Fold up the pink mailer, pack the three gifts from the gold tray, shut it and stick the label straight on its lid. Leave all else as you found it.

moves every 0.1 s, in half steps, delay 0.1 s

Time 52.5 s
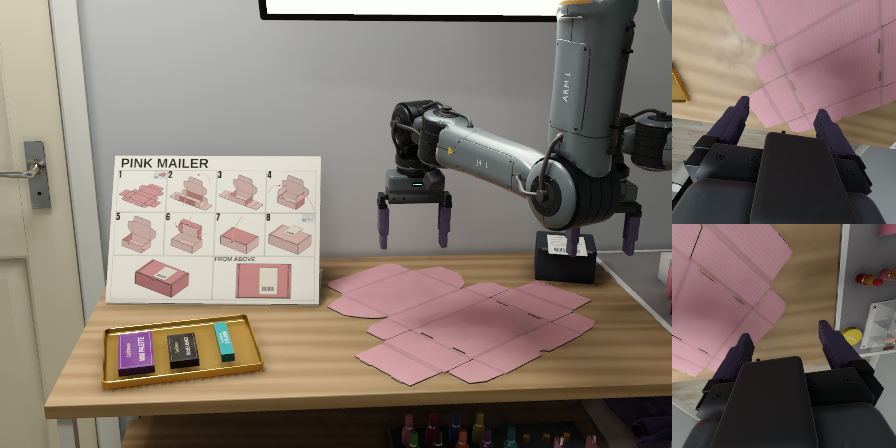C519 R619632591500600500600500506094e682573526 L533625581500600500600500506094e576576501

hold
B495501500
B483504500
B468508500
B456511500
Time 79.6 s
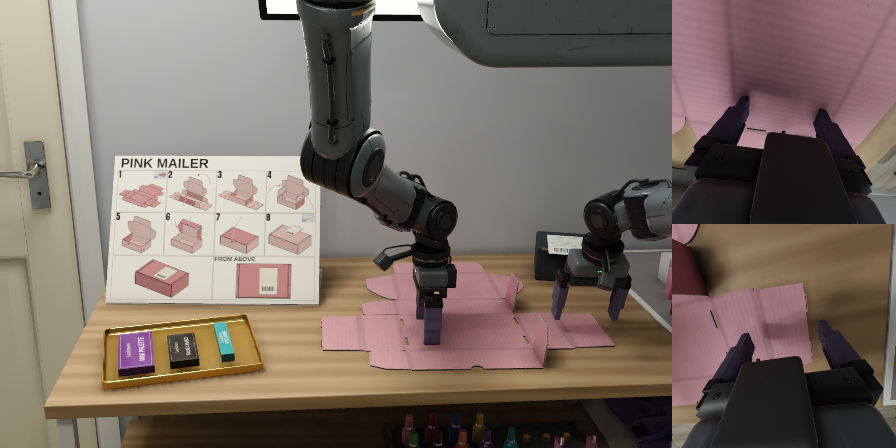C519 R612661583496597526600503502094e641574490 L541666582500600500503500400094e502568515

R496524498
R496516498
R494508498
R492504500
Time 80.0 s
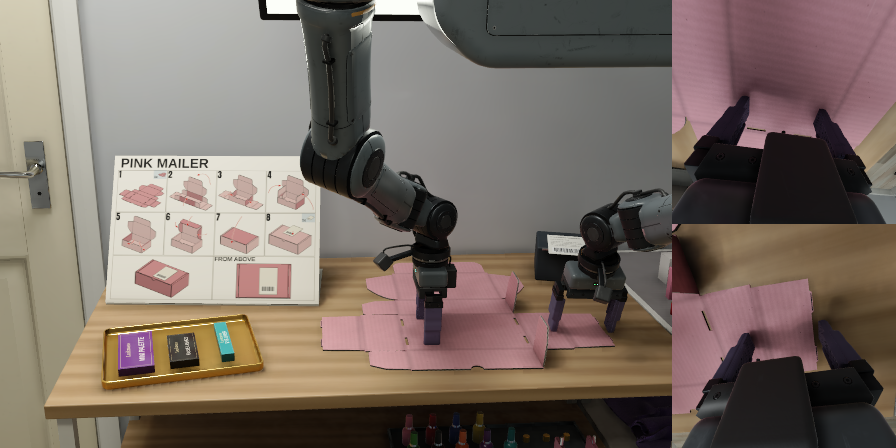C519 R611665583496597526600504502094e640574492 L541666582500600500503500400094e502568515

R490502498
R488500497
R490498498
R492488498
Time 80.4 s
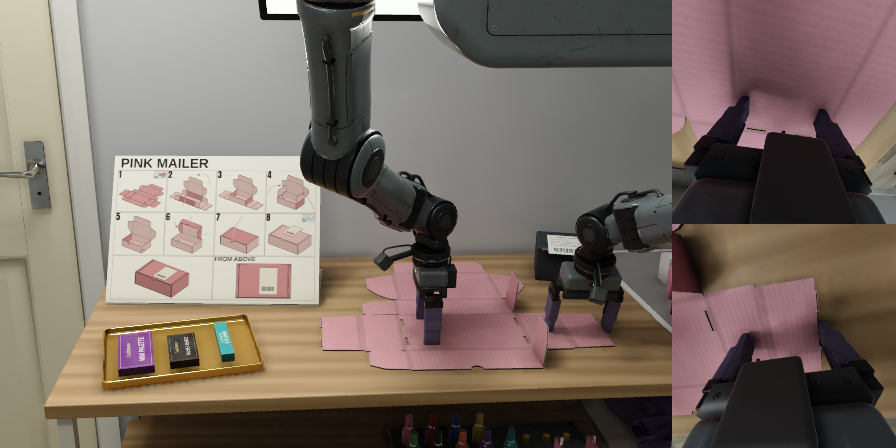C519 R609665583497597526600503502094e640574492 L541666582500600500503500400094e502568515

R490476498
R486468497
R482466497
R474468497
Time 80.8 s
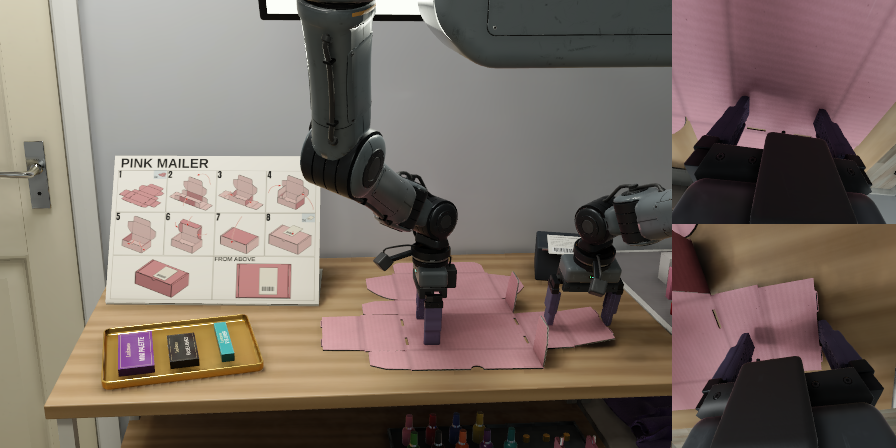C519 R608659583497597526600502502094e640574490 L541666582500600500503500400094e502568515

R468468497
R464470496
R464474498
R492484500501498516500
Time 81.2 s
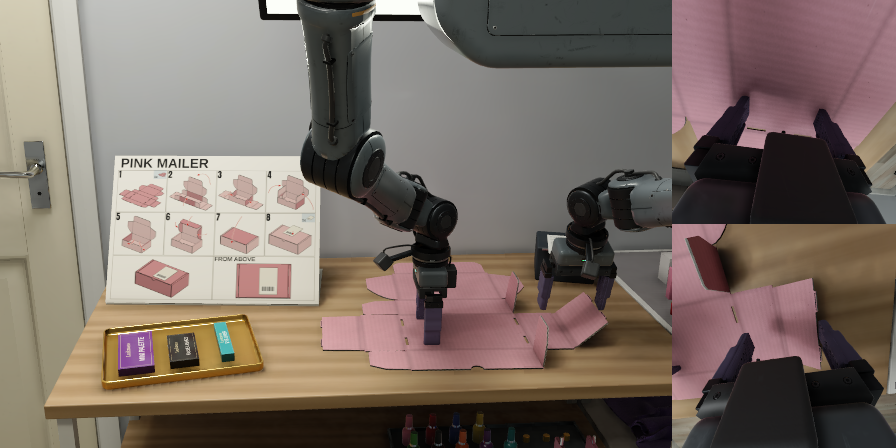C519 R604653583498597526600502502094e639575489 L541666582500600500503500400094e502568515

R530496501501498530500
R556514499498500534500
R552528498498500536500
R530534497498500536500
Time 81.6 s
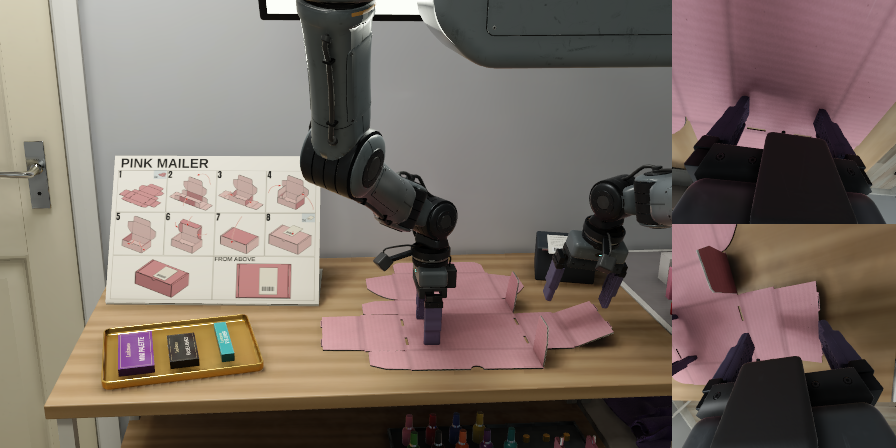C519 R611654583474593525597526503094e632576487 L541666582500600500503500400094e502568515

R510530498498500532500
R488518497499500526500
R474506497499500518500
R468496499
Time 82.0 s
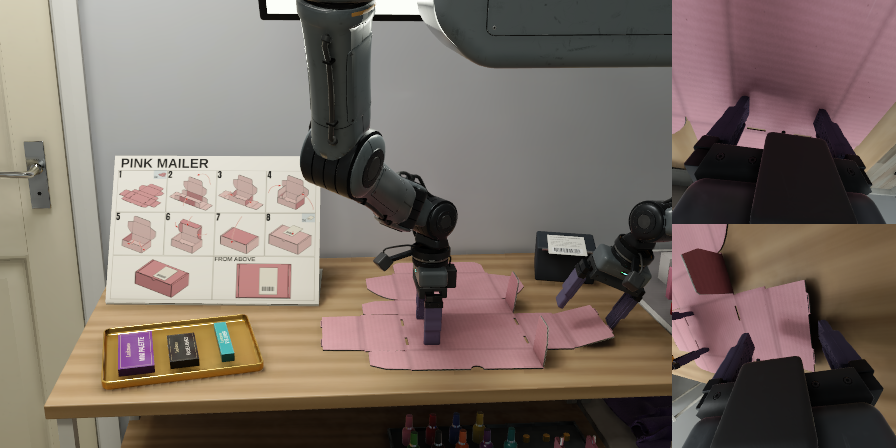C519 R610659583457587525590544502094e630575493 L541666582500600500503500400094e502568515

R470488499
R466482496
R466476496500500498500
R470466497500500494500
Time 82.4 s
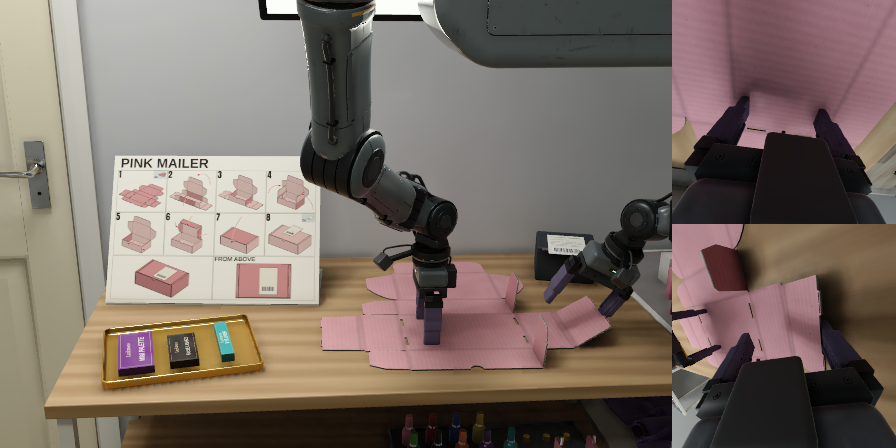C519 R604654583457587525590544502094e627576490 L541666582500600500503500400094e502568515

R470458497500500492500
R466450496500500492500
R458444498500500492500
R448442498
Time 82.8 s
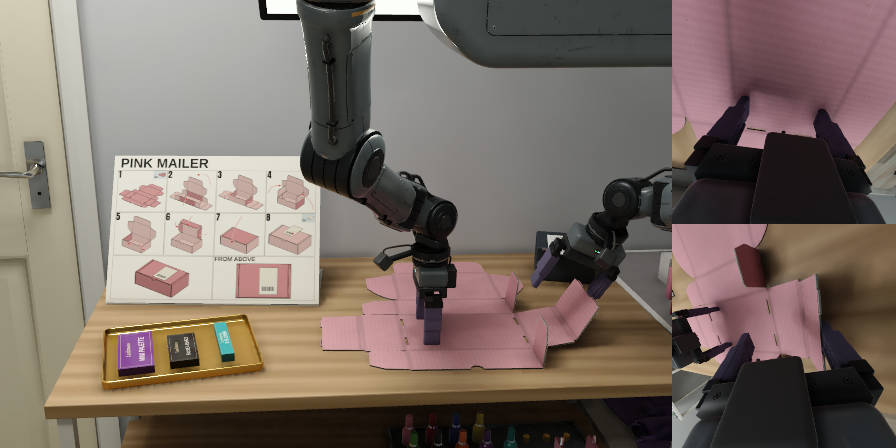C519 R597645582462589525592539502094e622576486 L541666582500600500503500400094e502568515

R440444497500498498500
R432454497500498498500
R426466499500500496500
R428482497
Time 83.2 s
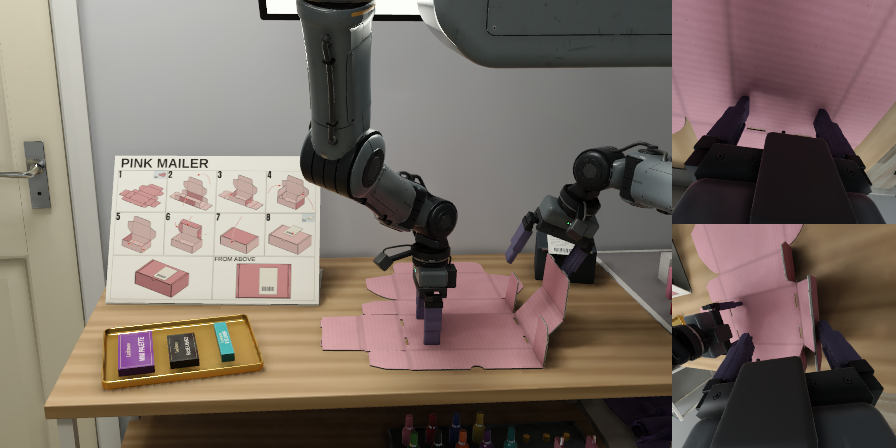C519 R581633582465590525593536502094e616576484 L541666582500600500503500400094e502568515

R436494497500500496500
R470482499490494490500
R508464498481486483500 L500514494
R520470501483476481500 L500494494502498502500
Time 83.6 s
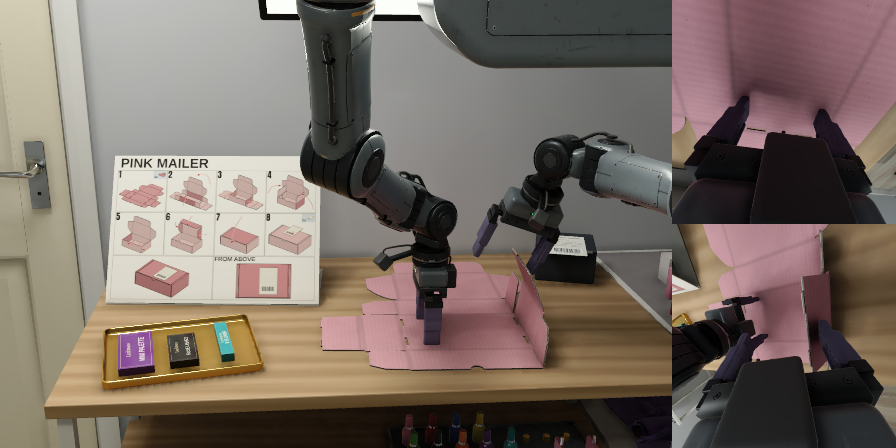C519 R574630582470593519595530504094e611575489 L541666582500600500503500400094e502568515

R516492499487464481500 L500468496504498504500
R508512498495456484500 L496450506510490506500
R500524502501452488500 L489448518516478509500
R500532500502450490500e532496542 L485466519522466509500
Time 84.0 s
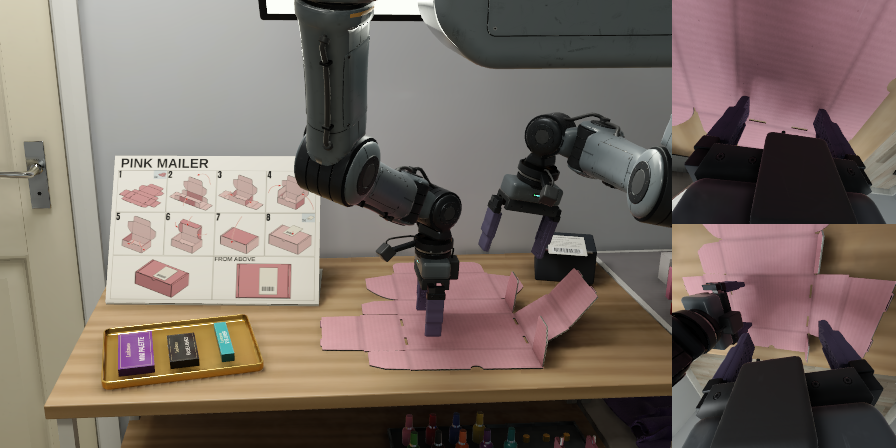C519 R576630582480598505592518534094e609574498 L540657583495600507511507401094e498570509

R498532500502448490500 L483484523526458507500
R496532500504448490500 L479496525528454505500
R496532500504450490500 L479498527530452501500
R498532500502450490500 L479498527530454497500
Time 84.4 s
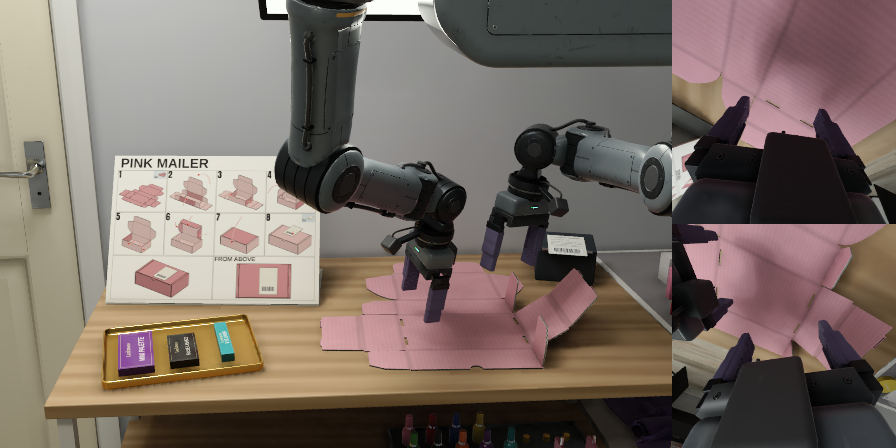C519 R575636582486599501576510564094e617573507 L536655587487597522539525411094e492570508

R498532500502450490500 L477496529526454495500
R496532500502450492500 L479496529523454489500
R498532500502450490500 L479498527521456485500
R498534500502450490500 L477498527515456479500
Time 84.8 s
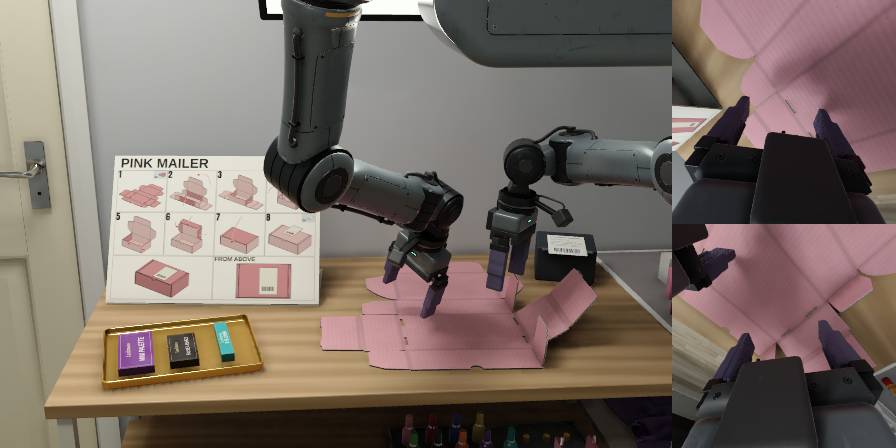C519 R575643582493600499547504588094e623570516 L532654594482592534569536437094e490570507

R496540500502450492500 L477498527509456474500
R496552500502452494500 L481498527505454472500
R496566500502458496500 L481498527501454470500
R496568500502468500500 L479498527498454468500
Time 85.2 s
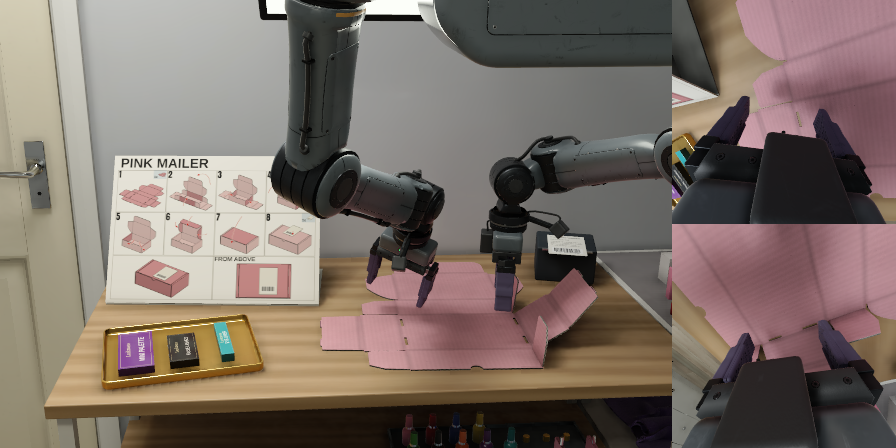C519 R574654581500600499511501599094e625566525 L527654600488593535592523468094e496572504

R498564500502480500500 L479500527495454470500
R500546500500490500500 L483510521493462474500
R500524500 L487518515493472480500
R498514498 L494524508495484488500
